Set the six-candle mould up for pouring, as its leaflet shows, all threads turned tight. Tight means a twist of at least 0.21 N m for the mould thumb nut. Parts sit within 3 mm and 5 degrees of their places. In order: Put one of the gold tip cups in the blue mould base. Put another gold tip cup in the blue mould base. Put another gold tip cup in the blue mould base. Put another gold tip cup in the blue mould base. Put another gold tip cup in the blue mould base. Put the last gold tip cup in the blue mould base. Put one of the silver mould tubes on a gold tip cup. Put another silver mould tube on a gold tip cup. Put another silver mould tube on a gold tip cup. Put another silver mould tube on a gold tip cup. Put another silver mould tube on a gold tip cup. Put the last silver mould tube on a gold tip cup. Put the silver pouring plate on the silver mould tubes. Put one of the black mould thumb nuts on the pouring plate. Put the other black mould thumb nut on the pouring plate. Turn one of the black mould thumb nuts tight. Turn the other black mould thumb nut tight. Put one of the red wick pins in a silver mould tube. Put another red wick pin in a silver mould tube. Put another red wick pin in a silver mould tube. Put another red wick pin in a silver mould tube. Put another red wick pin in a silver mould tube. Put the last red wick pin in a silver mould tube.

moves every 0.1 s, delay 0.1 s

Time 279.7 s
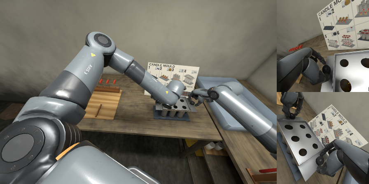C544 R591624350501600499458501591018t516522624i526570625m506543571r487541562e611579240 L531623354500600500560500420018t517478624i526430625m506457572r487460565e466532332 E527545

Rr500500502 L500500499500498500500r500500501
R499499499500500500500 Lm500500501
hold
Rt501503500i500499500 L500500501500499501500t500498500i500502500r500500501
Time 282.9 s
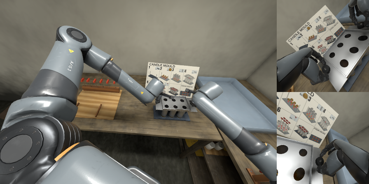C544 R591623349501600499546500589018t515522624i526569625m506544565r487542558e605589241 L532623356500600499472499404018t516478624i525431625m506456564r487459558e446528332 E527545

R499500501499451502500t501500500m500500506r500499505 L499501498501452501500t501500500m500500506r500501506e542505501
R499499501500452502500t501501500m500500506r500499506 L499500498501452501500m500501507
R499499501501453502500t501501500m500500506r500500505 L500499498500453502500m500500506r500500505
R498499501501466502500r500500504 L500500497500466502500
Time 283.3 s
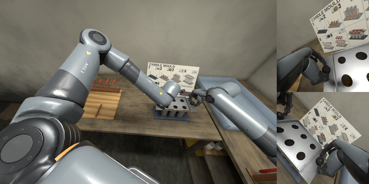C545 R591624350501600499476501597019t516522623i526570625m506543570r487540563e611582238 L532623355501600500543500410018t516478624i526430625m506457570r487460563e462531333 E527545

R497499501500485501500 L501501499500486501500m500499503
R498499500 Lr500500501
hold
Lr500500501
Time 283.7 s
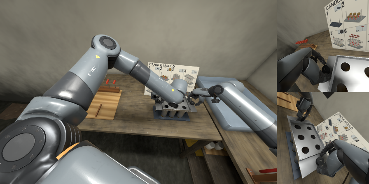C545 R590623350501600500447501585018t517522623i526570625m506543574r487540566e610579241 L532623354500600500568500427018t517478624i526430625m506456574r487460566e468534332 E527545

hold
L500500500
hold
L500499499
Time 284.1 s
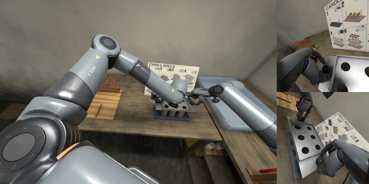C545 R590623350500600500447500585018t517522623i526570625m506543574r487540566e610579242 L532623354500600500568500427019t517478624i526430625m506456575r487460567e468534332 E527545

hold
hold
hold
R500500500500490501500t500503500i499496500 L500501500500490500500t500496500i499505500
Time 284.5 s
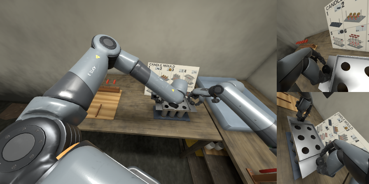C545 R590623350500600500447500585018t517522623i526570625m506543574r487540566e610579242 L532623354500600500568500427019t517478624i526430625m506456575r487460567e468534332 E527545

R500500500500483501500t500504500i499495500 L501501500500483500500t500495500i499506500
R500501501500489500500t500504500i499495500 L501501500500489500500t500495500i499506500
R500502500500502500500t500499500i500499500 L500501500500502500500t501499500i500502500e501497499
R501501499500522499500t500505499i499495498r500500499 L499501501500522500500t502494499i500507498m500500499r500500499e490490500
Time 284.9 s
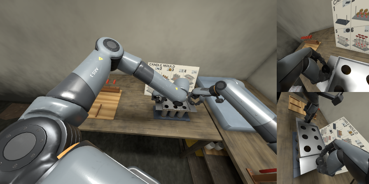C545 R590624350500600500436500576014t517524624i525567625m506543574r487540566e609578244 L532623353500600500578500438014t516475624i525434626m506456575r487460567e471535332 E527545

R502501499500540499500t501511498i499490497m500500497r500500497 L499500502500539500500t502489497i499512496m500500497r500500497
R501500498500548499500t501514497i499486496e501515482 L500500501500547499500t502485496i499515495
R500500498501550499500i499486496m500500497r500500497 L500500501500550499500t501485496m500500497r500500497
R500500499501551499500t502512497i499485495m500500497r500500497 L500500502500551499500i499514495m500500497r500500497e460490499
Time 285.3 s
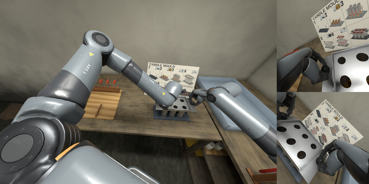C545 R591624349500600499489501599011t516527623i525565625m506543572r487540564e611582238 L532624355500600500531500405012t517474623i525436625m506456572r487460564e463531333 E527545

R501500499501551499500m500500497 L500500502499552499500m500500497r500500497
R500500499501552498500t504513497i499486496m500500497r500500497 L501499502499553499500m500500497r500500497
R500500498500553498500m500500497r500500497 L501499501500552499500m500500497r500500497e463497494
R500499498500553499500 L500499501500543499500
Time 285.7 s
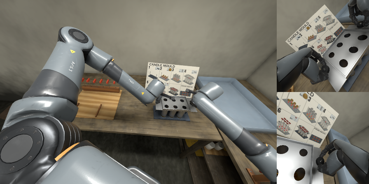C545 R591624349499600500562501579011t515527623i525564625m506543568r487541560e604590242 L533624356499600500455499411012t516474623i525436625m506456568r487460560e445528332 E527545

R499499498500551499500m500500497r500501497 L501499501500533499500m500500497r500499498
R499499499500532498500 L501499501500518499500
R499499500499512498500 L500499501
Rt505514497m500501498r500501499 Lm500499498r500499499
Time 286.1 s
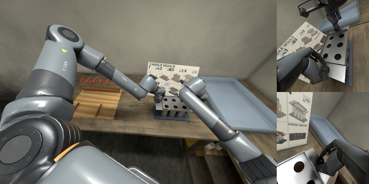C545 R591624348500600500595500531011t515526623i525564625m506544565r487541557e593593254 L533624356500600500423500436012t516474623i525436625m506456565r487459558e438527330 E527545

R500499499500500500500 L500499501500500500500
hold
Lr500499499
hold
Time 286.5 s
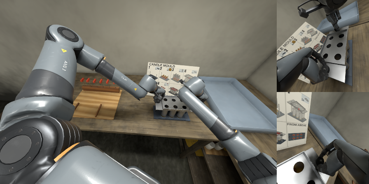C545 R591624348500600500595500530012t516526623i525564625m506544564r486542557e592593254 L533624356500600500423500436012t516474623i525436625m506455564r487458557e438527330 E527545

hold
R500499500
R500498500
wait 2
R499498500500499500500t502508499i499493498 L500499500500499500500t501492498i499508498
R499497500500495500500t500501500i500499500 L500498500500496500500t500499500i500501500
R500497501500479500500t500499500i500501500e516496486 L499498500500490500500t500501500i500499500
R501498501500463501500t500498500i500501500 L499498500500482500500t500501500i500498500
